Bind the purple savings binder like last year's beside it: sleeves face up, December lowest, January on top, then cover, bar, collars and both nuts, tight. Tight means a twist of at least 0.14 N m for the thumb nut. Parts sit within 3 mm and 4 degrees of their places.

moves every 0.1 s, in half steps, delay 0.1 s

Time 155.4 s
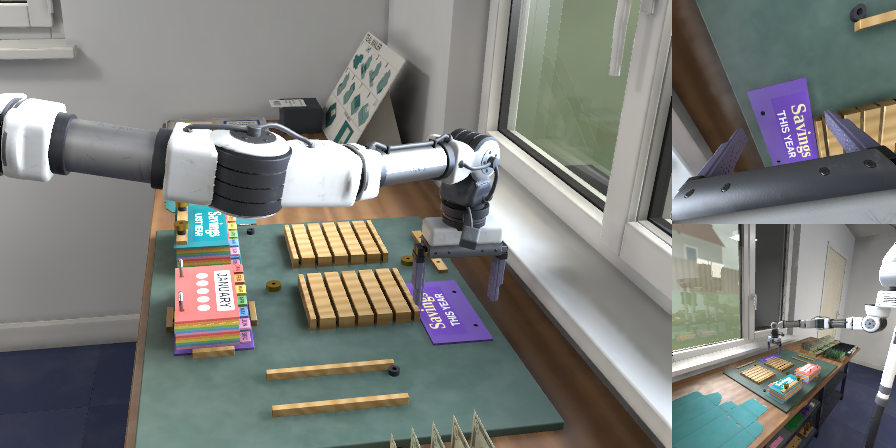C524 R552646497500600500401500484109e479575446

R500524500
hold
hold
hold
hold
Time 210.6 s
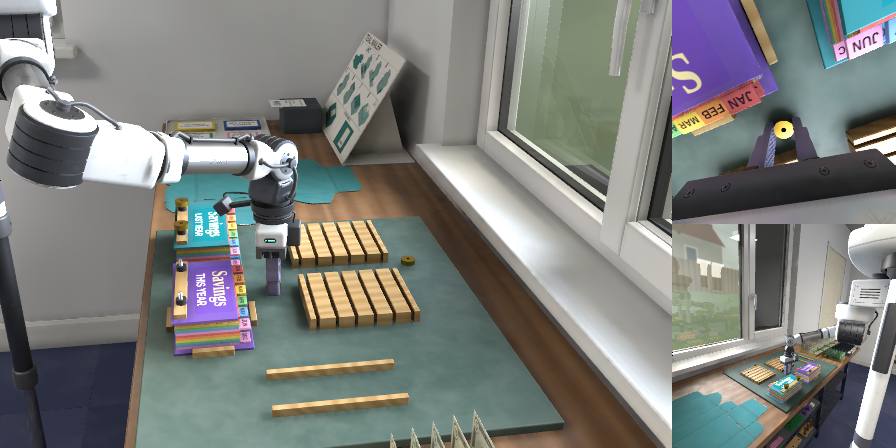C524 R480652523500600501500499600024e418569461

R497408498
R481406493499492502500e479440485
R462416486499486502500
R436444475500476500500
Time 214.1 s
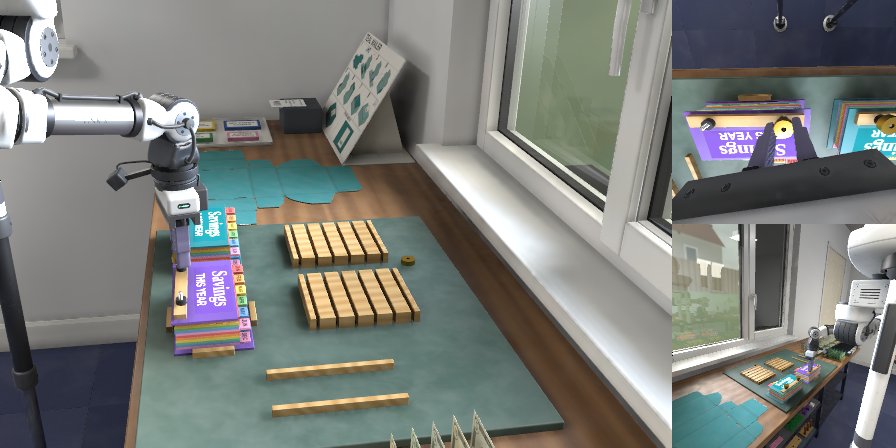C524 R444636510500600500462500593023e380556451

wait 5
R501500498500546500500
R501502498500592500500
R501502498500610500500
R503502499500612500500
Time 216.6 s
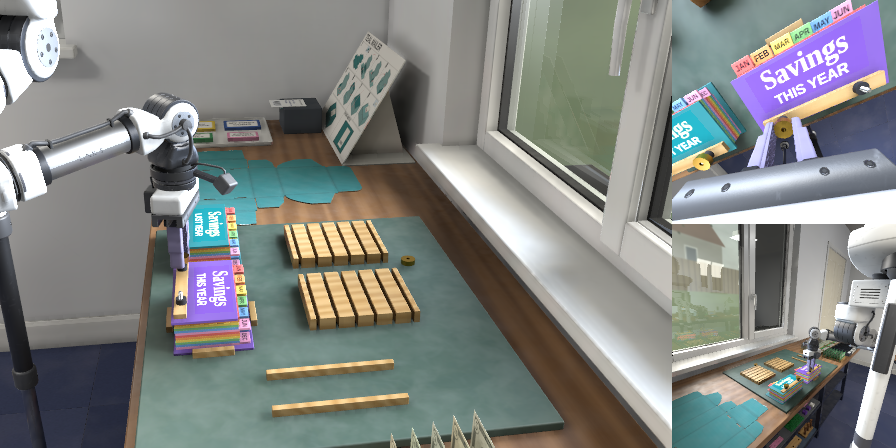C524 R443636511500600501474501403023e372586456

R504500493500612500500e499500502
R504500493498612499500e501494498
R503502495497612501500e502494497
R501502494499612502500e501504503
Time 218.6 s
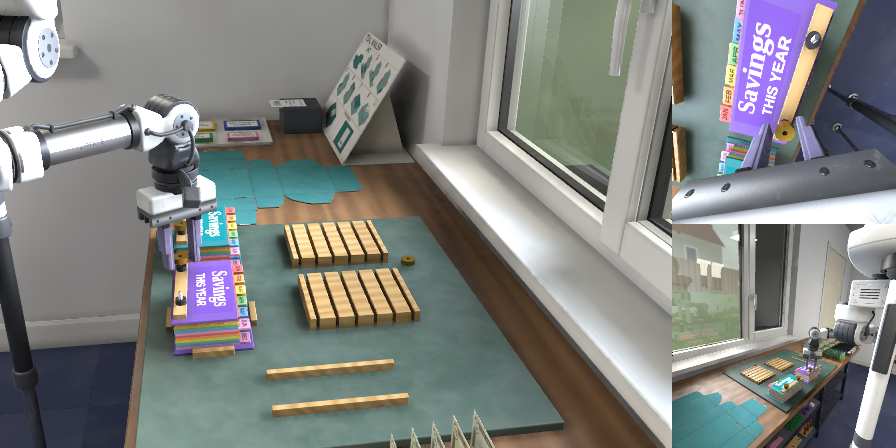C524 R444636510500600501438501421034e375573452

R500500500501390498500e508460495
R500500500501390498500
R500500500498390499500
R500500500498390499500
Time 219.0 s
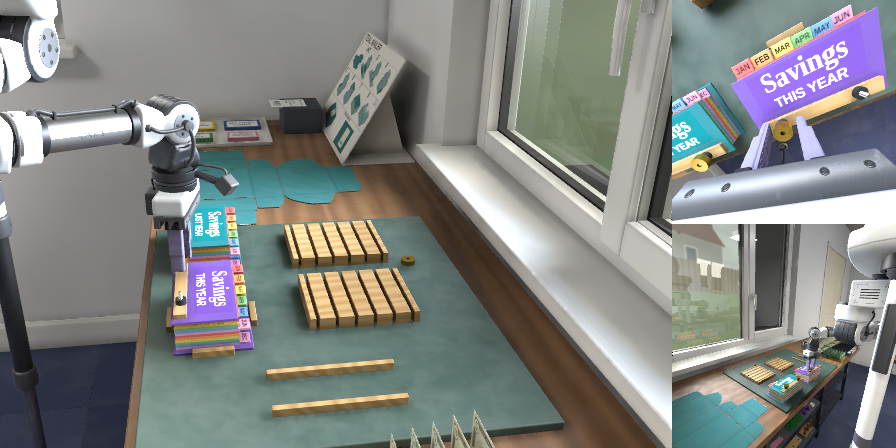C524 R444636510500600501517501401034e377565451

R500500500500388500500e509460496
R500500500500388500500
R500500500500390500500
R499500502500390500500
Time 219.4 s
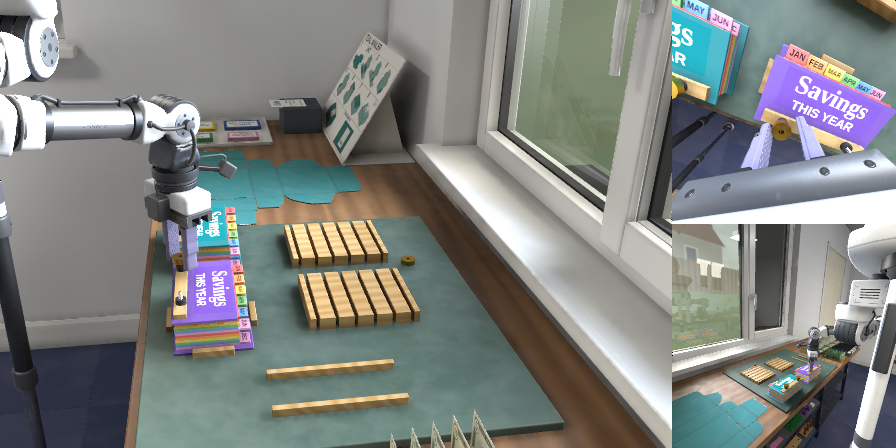C524 R444636510500600500585500447034e380557451

R500500500501390498500
R500500500501390498500e506468501
R500500500500388500500
R500498500500388500500
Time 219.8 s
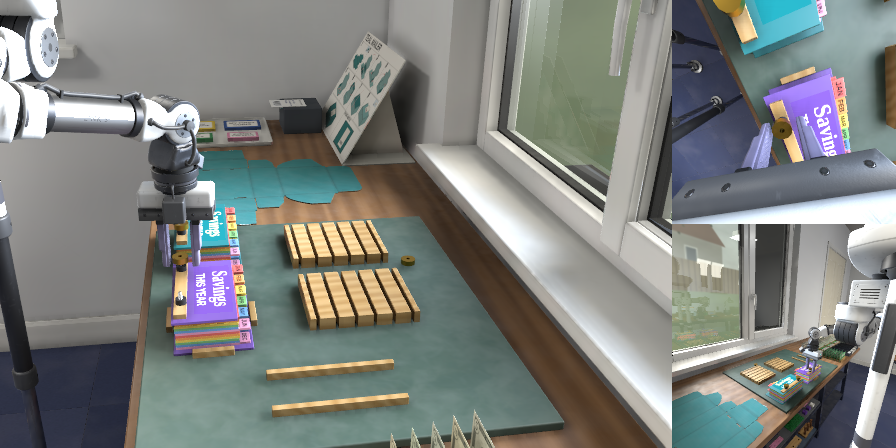C524 R444636510500600500596500527034e382551451

R500500500501390498500e508468502
R498500499501390498500
R500500500498390499500
R500500500498390499500
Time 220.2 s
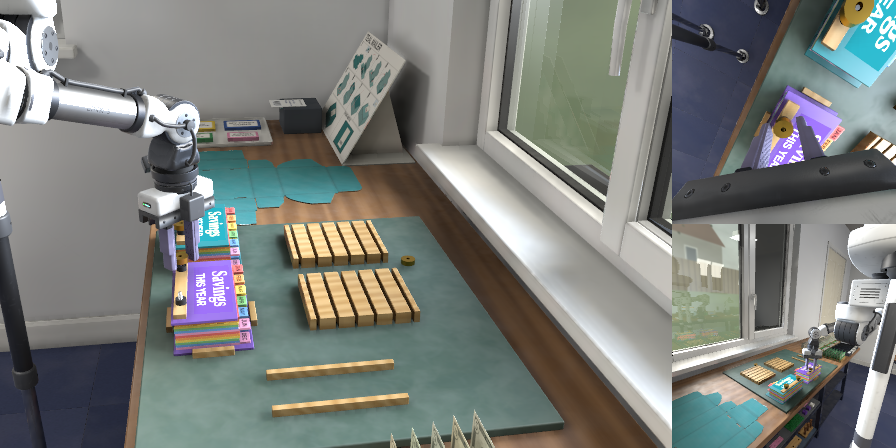C524 R444636510500600501544499590034e384544452

R500500500500388500500
R500500500501396498466
R500500500501436498500
hold
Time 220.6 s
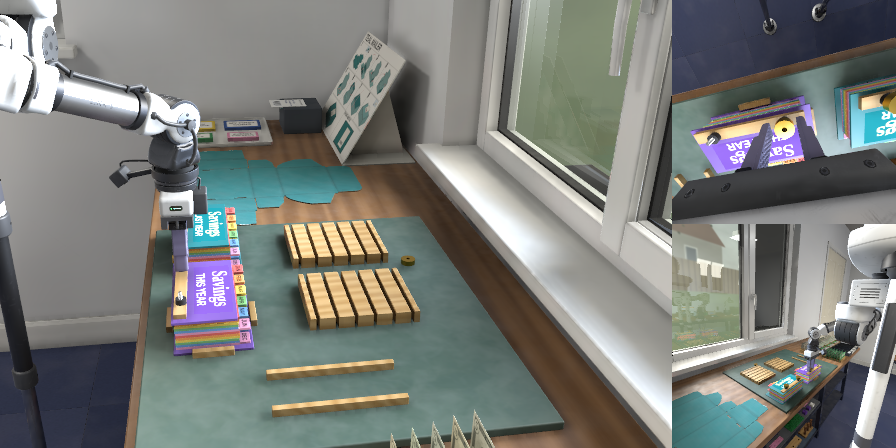C524 R444636510501600500469500595034e385541452

hold
hold
hold
hold
R502500497499546502500
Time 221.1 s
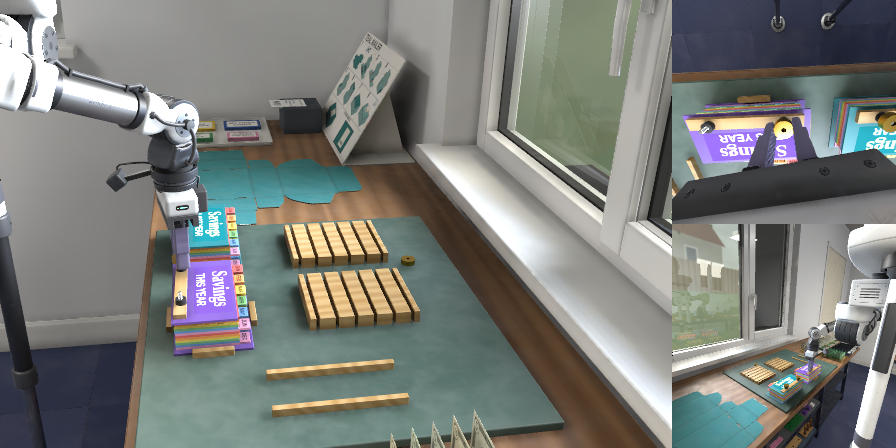C524 R444636510501600501465499594023e385541452

R502500497499592502500e495514497
R502500497500612500500
R499500497499614502500
R501500498499614502500
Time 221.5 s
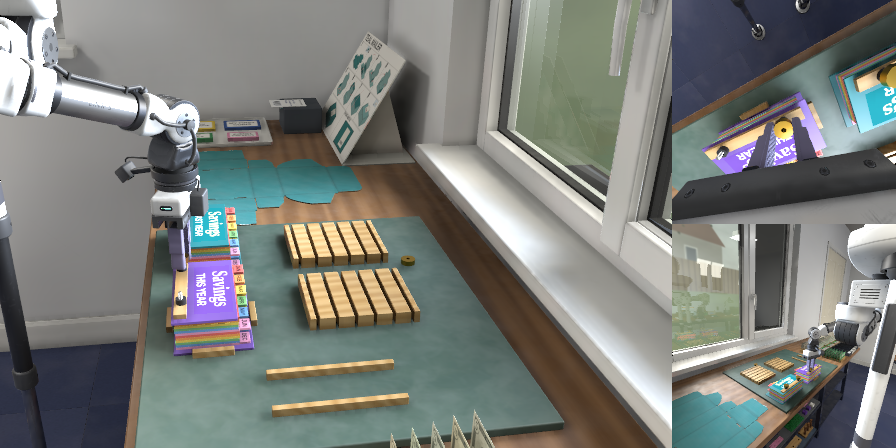C524 R444636510501600501529499596023e383545452

R501500498499612502500
R501500498500610500500e492520498
R501500498500612500500
R501500498501612503500
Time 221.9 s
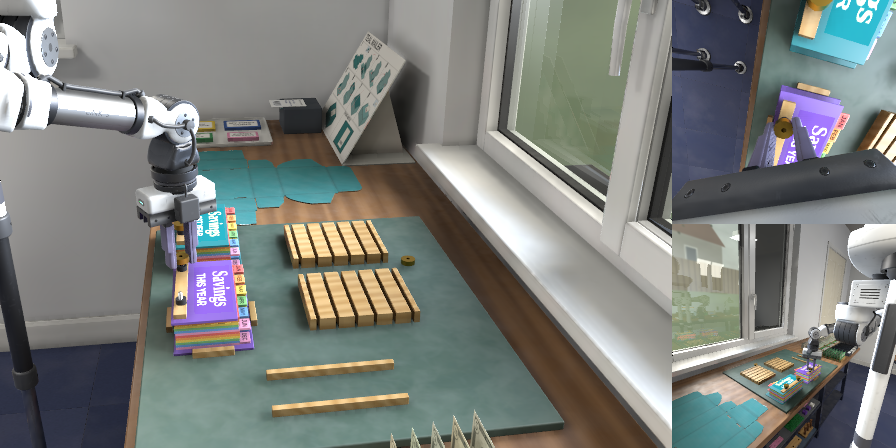C524 R444636510501600500591499542023e381551451

R501500498502610501500
R503500499500610500500
R503500499499612502500
R503500499500612500500e493528500
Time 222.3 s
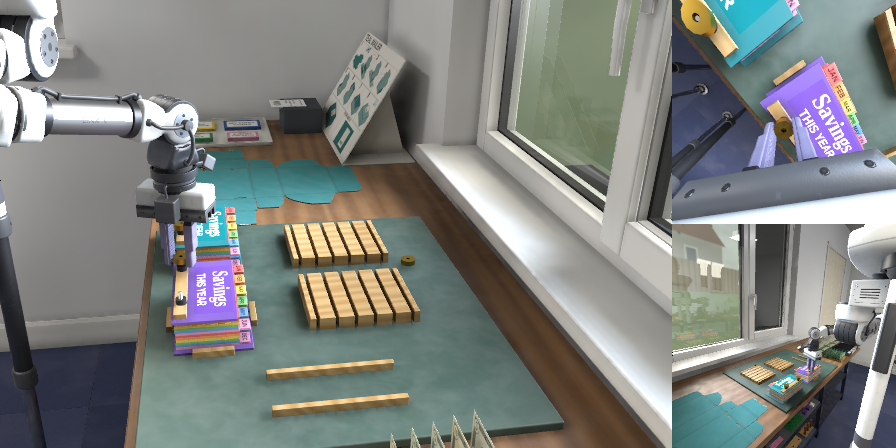C524 R444636510500600500592500461023e379558451

R503500499500612500500
R504500498502610501500
R504500498502610501500
R504502498500612500500e489536503
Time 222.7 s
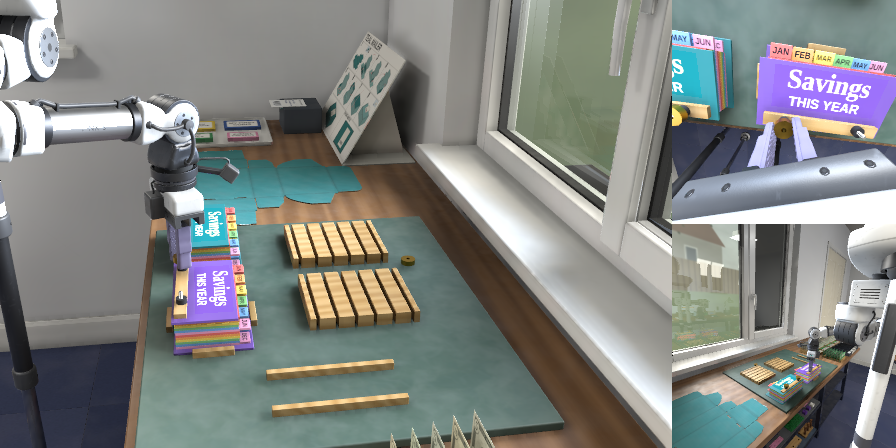C524 R444636510500600500533500406023e377565451

R504502498500612500500
R505502496500612500500
R505500496500612500500e488538504
R505500496500612500500
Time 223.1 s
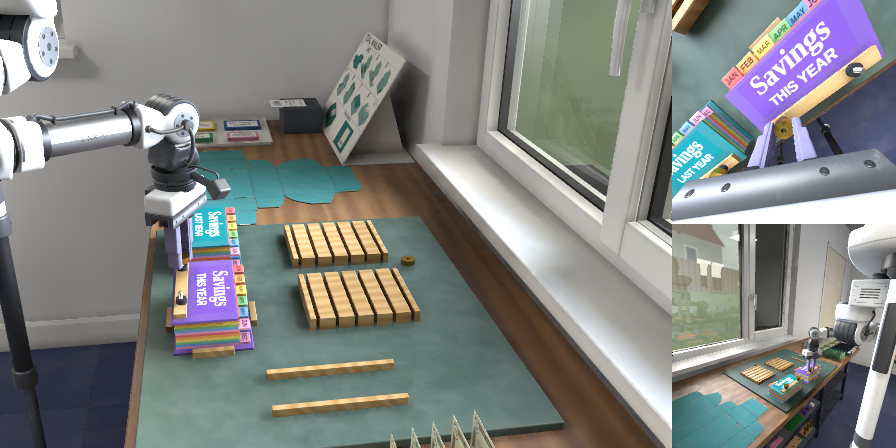C524 R444636511500600500451500413023e375573452

R503500495500610500500
R503502495498610499500e488540509
R503502495498612499500
R503500495499612502500e494540510
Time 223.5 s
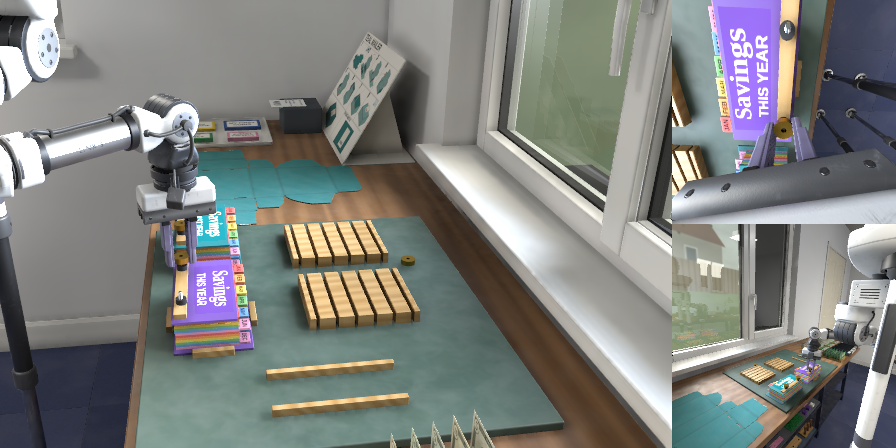C524 R444636511500600501403501477023e373583455

R503500495499606502500
R503502495500572500500
R501502494500532500511
R501500494
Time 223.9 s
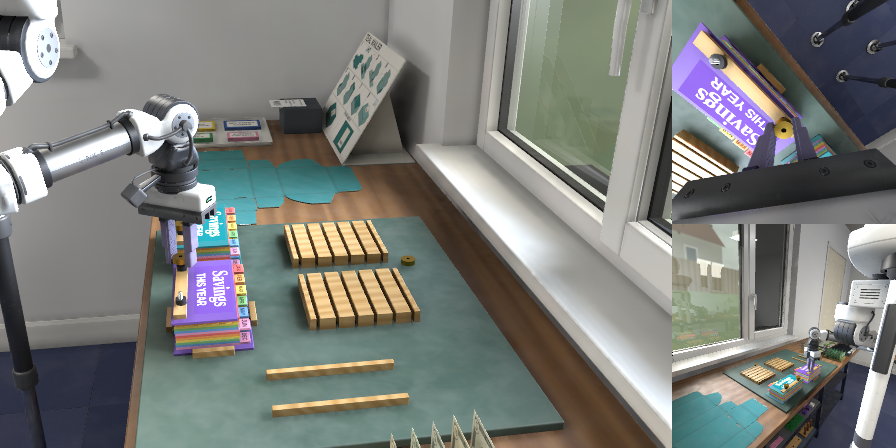C524 R444636511501600501408500539023e372589457

hold
R501500494498496499500
R501500494497484501500
R500500500499446502500
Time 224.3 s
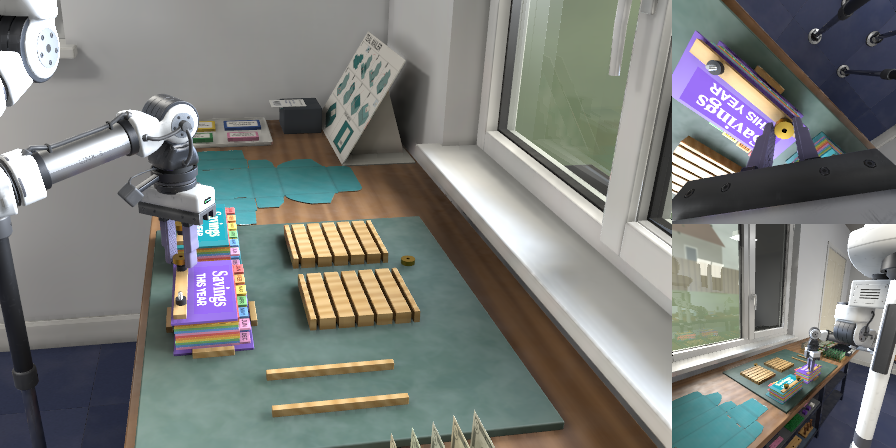C524 R444636510501600500408501539034e372588456

R499500502500408500500e507458485
R500500500501392498500
R500500500500388500500
R500500500500388500500e509454489
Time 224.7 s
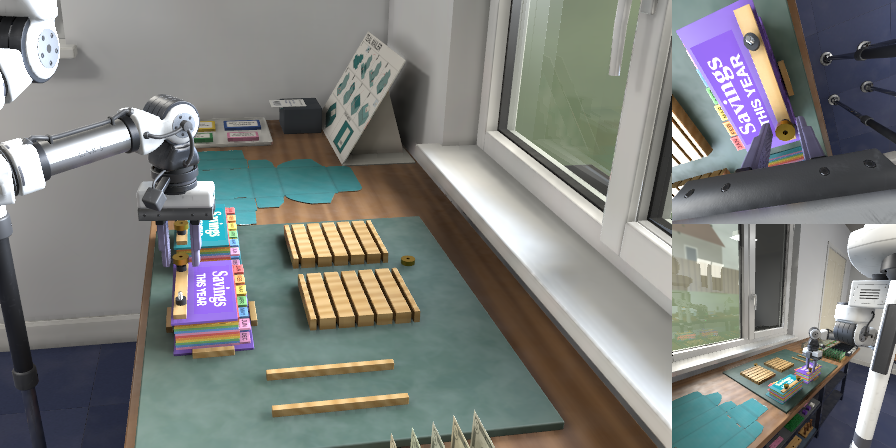C524 R444636510500600500407500463034e374579454

R500500500500390500500
R500500500500390500500
R500500500501390498500e508462495
R500500500501390498500
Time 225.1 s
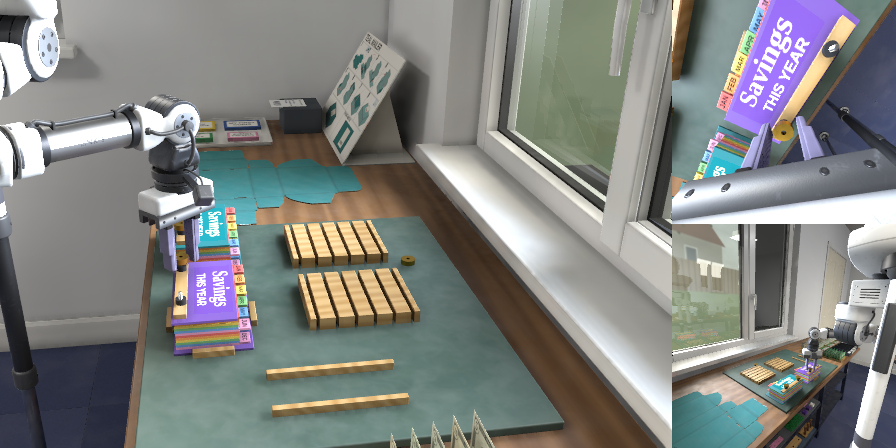C524 R444636510500600500456500410034e376570452

R499500502500388500500
R499500502500388500500e512462496
R500500500500390500500
R500500500500390500500
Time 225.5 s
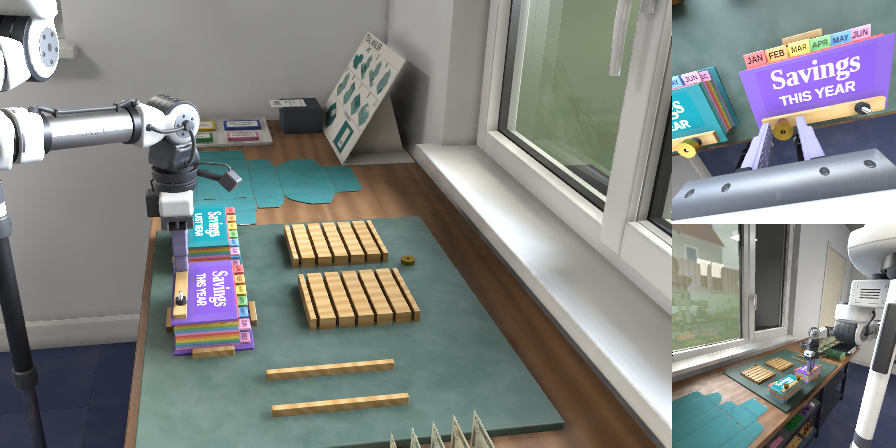C524 R444636510500600500537500407034e378562451

R500500500501388498500e510464499
R500500500501388498500
R500500500500390500500
R500500500498390499500
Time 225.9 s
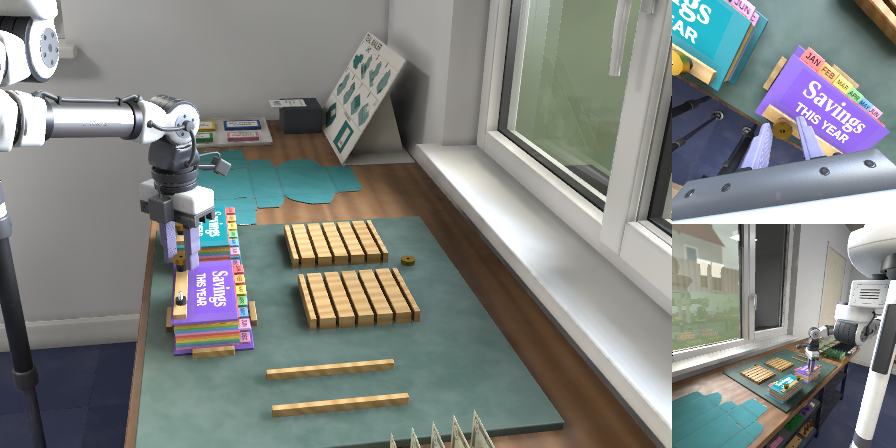C524 R444636510500600501594500466034e380555451

R500500500499390497500e508470502
R500500500501390498500
R500500500500388500500
R500500500500388500500e512470503
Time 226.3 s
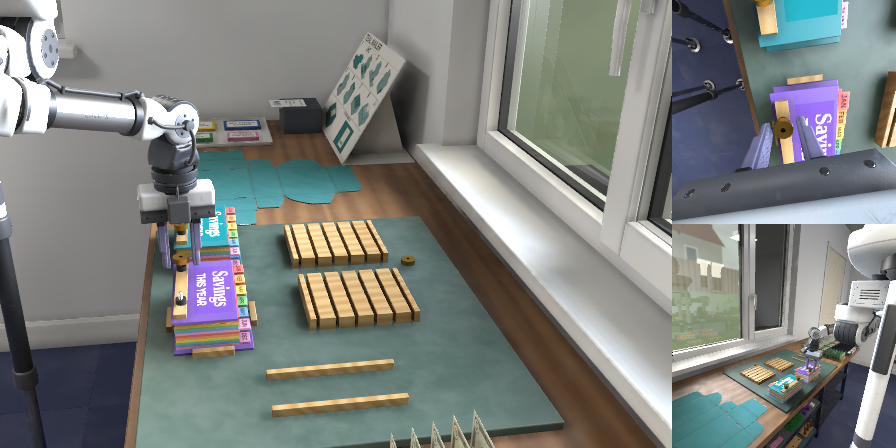C524 R444636510501600500588499547034e382549451

R500500500500390500500
R501500498500390500500
R500500500501390498500
R500500500501390498500e509472505
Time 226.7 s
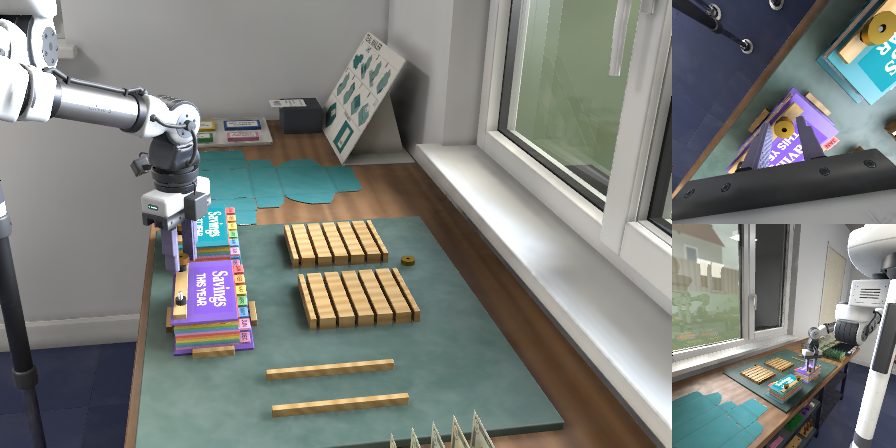C524 R444636510500600500524500597034e384543452

R500500500500396500466
R500500500500436500500
R500500500500478500500
hold
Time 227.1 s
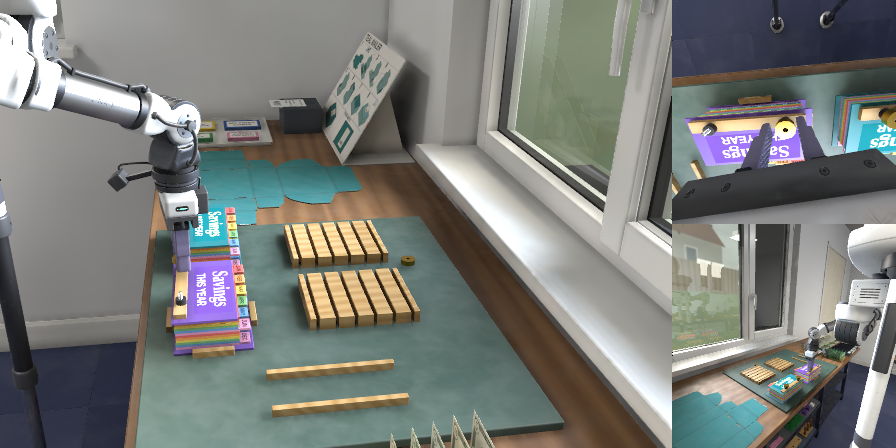C524 R444636510500600501466499594024e386540453

hold
hold
hold
R500500496498548499500
R500500496498594499500
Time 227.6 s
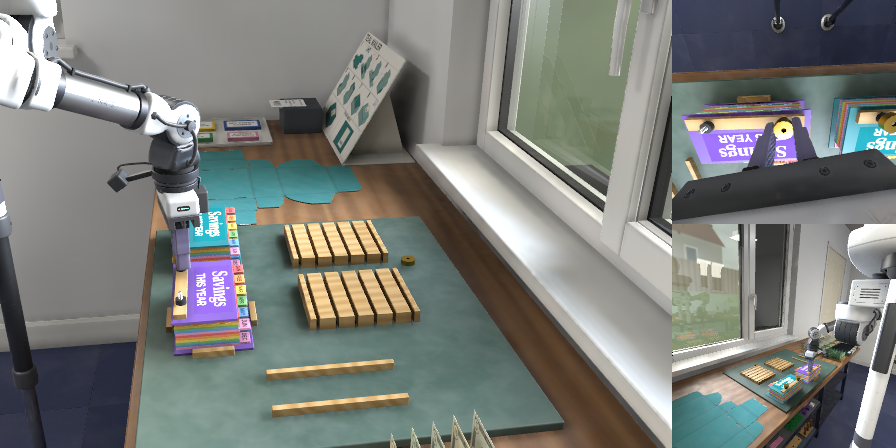C524 R444636510500600501469499595023e385541452

R502500497499610502500
R501500498499612502500e493520496
R501500498500614500500
R499498497499612502500
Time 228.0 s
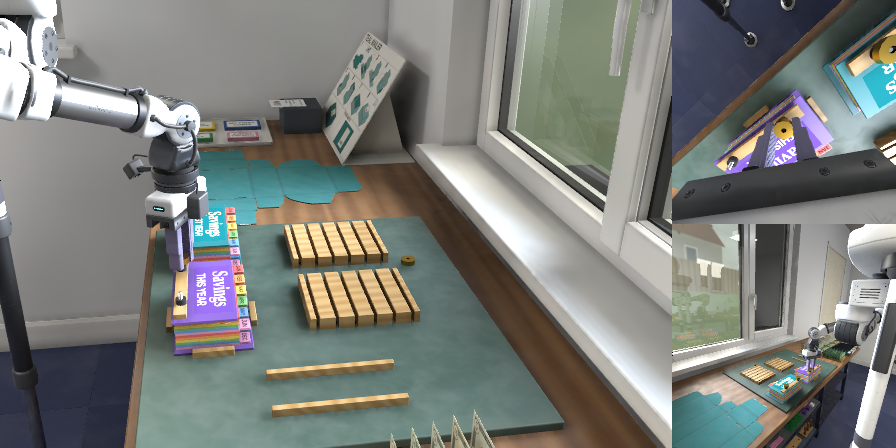C524 R444636510500600501548499588023e383546451

R501500498499610502500
R501500498499612502500
R501500498499612502500
R501500498500612500500e489524498
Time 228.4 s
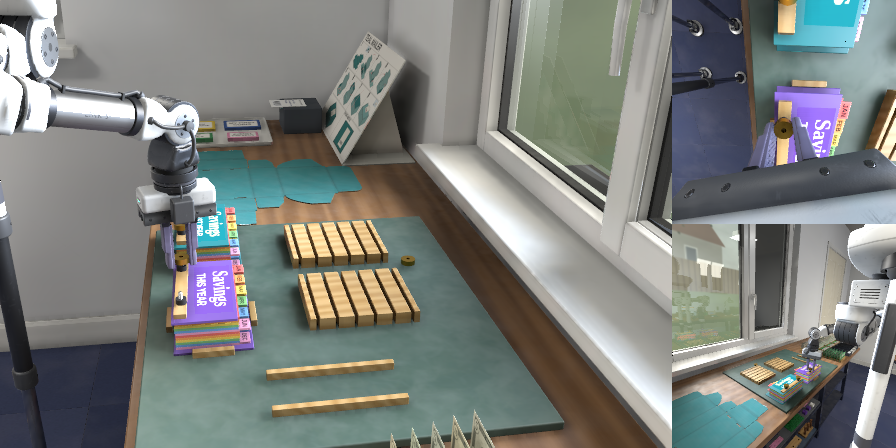C524 R444636510500600500597500522023e381553451

R501500498500612500500
R503500499501610503500
R503500499502610501500
R503500499500612500500
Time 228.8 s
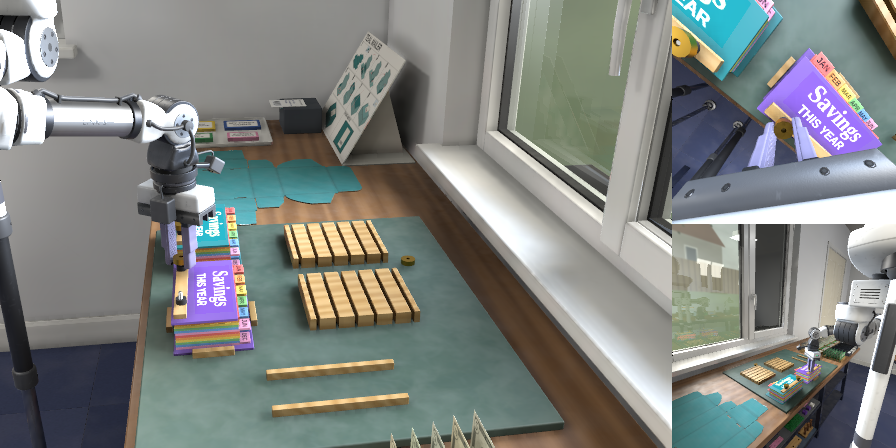C524 R444636510500600500582500443023e379559451

R504500498500612500500e490532501
R504500498502610501500
R504500498500610500500
R504500498500612500500e491536504
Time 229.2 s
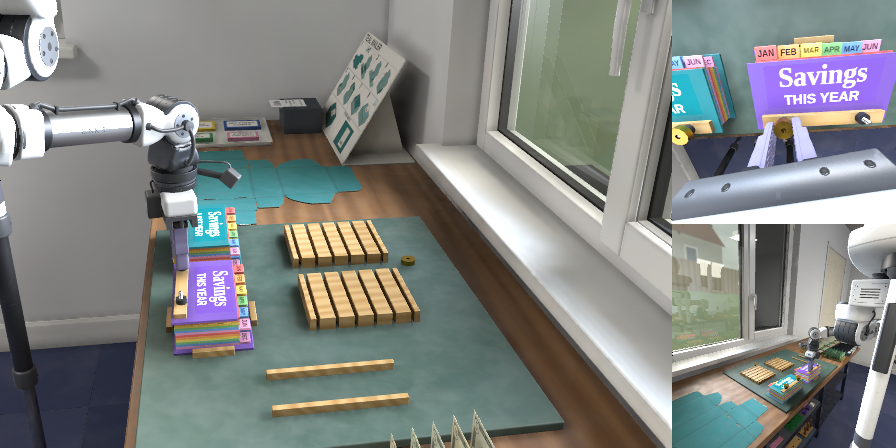C524 R444636510500600500512500401023e377567451

R504500498501612498500
R505500496500612500500
R505500496500612500500e491536506
R505500496500612500500
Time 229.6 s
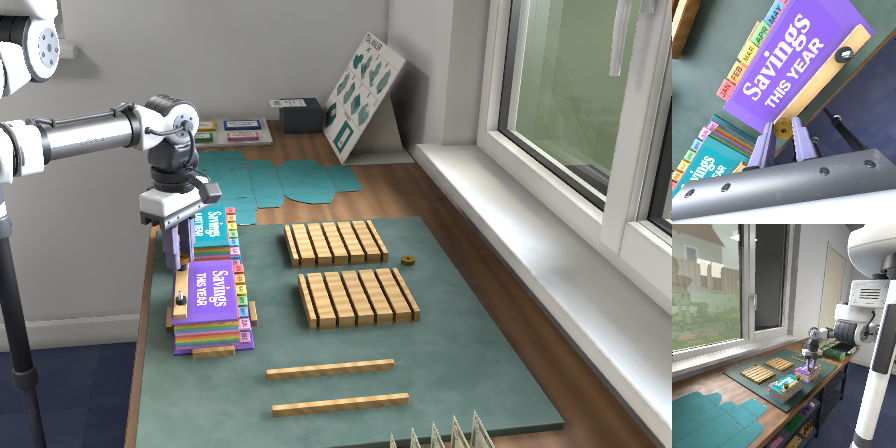C524 R444636511500600501434500425023e375575453

R503500495500610500500
R503502495498610499500
R503502495498612499500e492544514
R503500495500606500500
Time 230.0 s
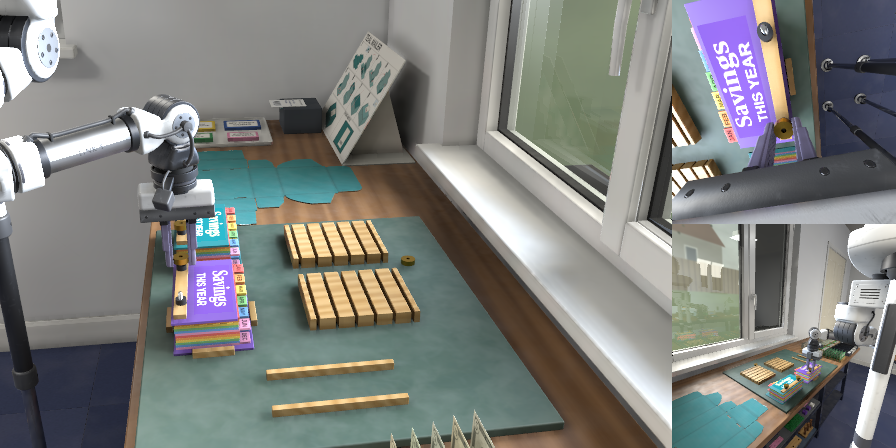C524 R444637511500600501400500498023e373585455

R503500495500572500500
R503500495500534500511
hold
R501500494498500499500
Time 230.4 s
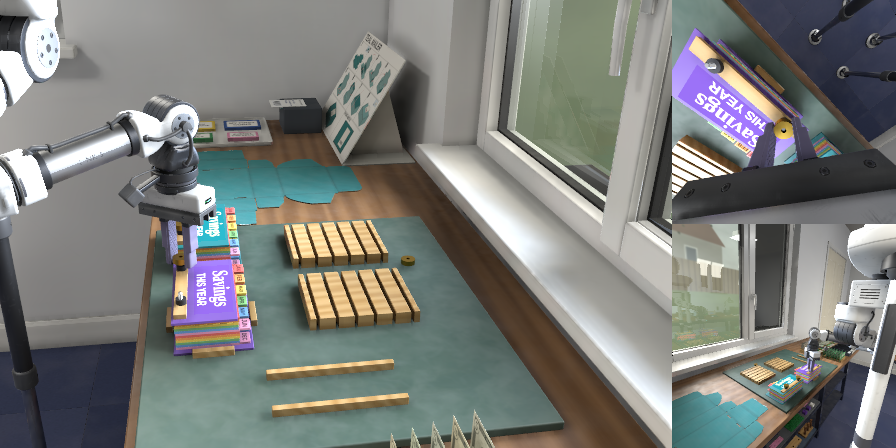C524 R444636511500600501409500542023e372589457

R501500498500492500500
R499500502500482500500
R499500502500450500500e505474491
R500500500500416500500
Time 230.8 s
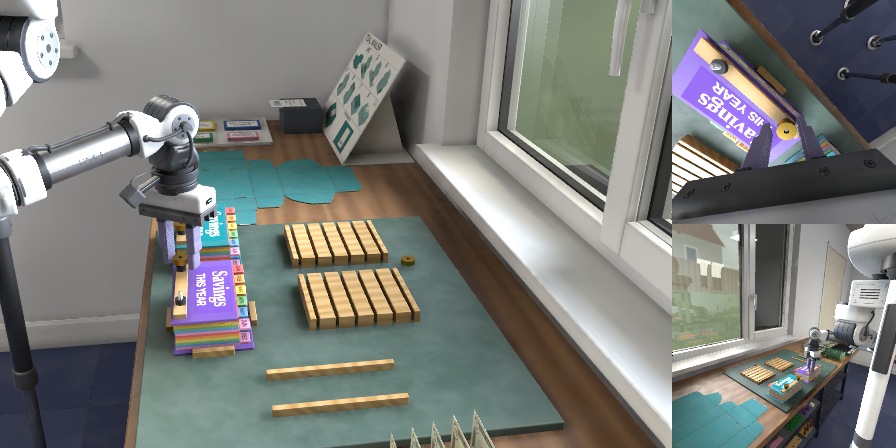C524 R444636510500600501403500524034e372586456

R500500500500400500500
R500500500500398500500e508456486
R500500500500398500500
R500500500501398498500
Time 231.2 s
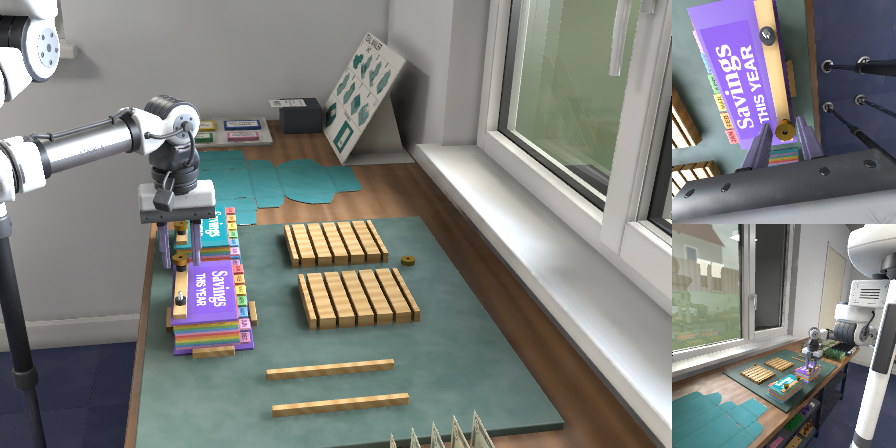C524 R444636510500600500409500459034e374577453

R500500500501398498500e507458493
R500500500500398500500
R500500500500396500500
R500500500501396498500
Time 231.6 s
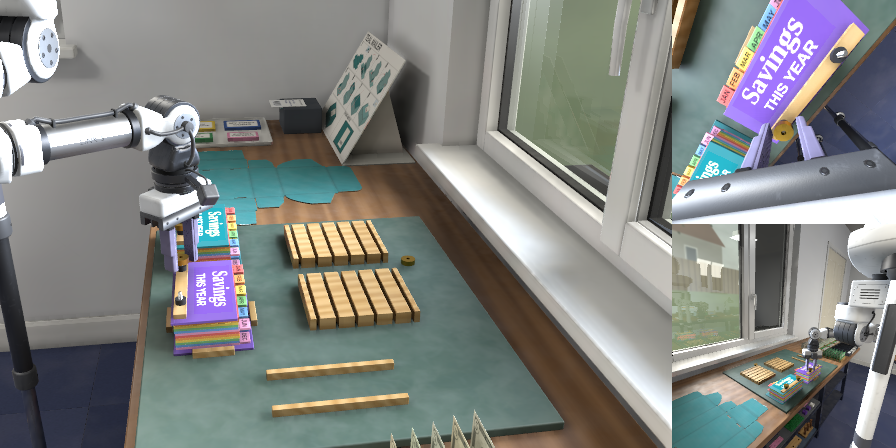C524 R444636510500600500464500407034e376569451

R500500500501398498500e505464496
R499500502500398500500
R500500500498398499500
R500500500498398499500
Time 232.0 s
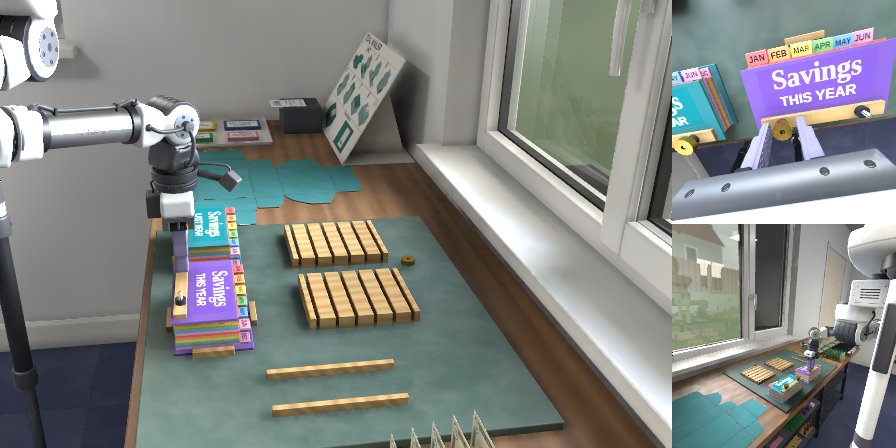C524 R444637510500600500540500408034e378562451

R500500500500398500500
R500500500500398500500e512466500
R500500500501396498500
R500500500501396498500
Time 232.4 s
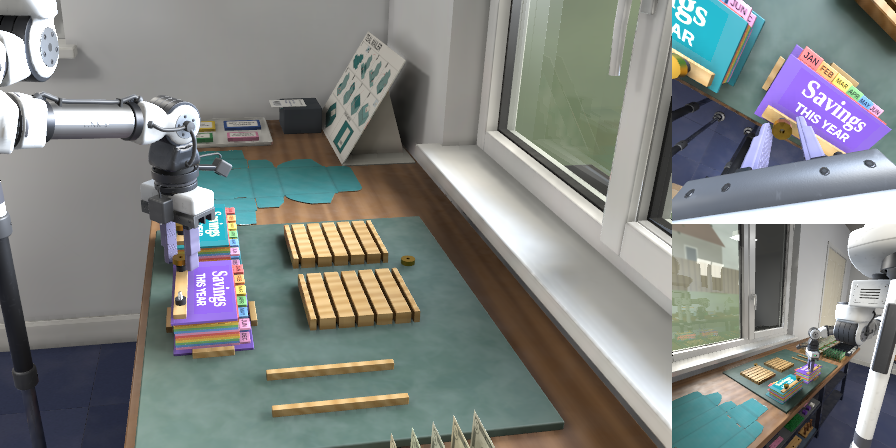C524 R444637510500600500592500462034e380555451

R500500500500398500500
R500500500500398500500
R500500500500398500500e512468503
R500500500500398500500
